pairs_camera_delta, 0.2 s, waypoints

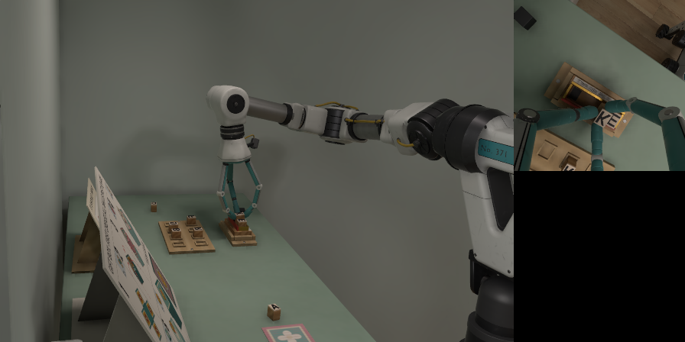R -47 111 1378, 6 96 28, 34 24 -91, 15, tips 0 -9 197, 16 6 199, -15 5 199. Base. Camera 1331, 8 -96 -26

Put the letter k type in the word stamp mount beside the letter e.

position x=-1 y=+4 z=-1 rotation rx=-0.6 ry=-0.2 rz=+0.6 grip=-15 thumb thumb_x=+0 thumb_y=+1 thumb_z=+0 index index_x=-10 index_y=-2 index_z=-3 middle middle_x=+10 middle_y=-2 middle_z=-3 | base forward=+0 left=+0 turn_left=+0.0
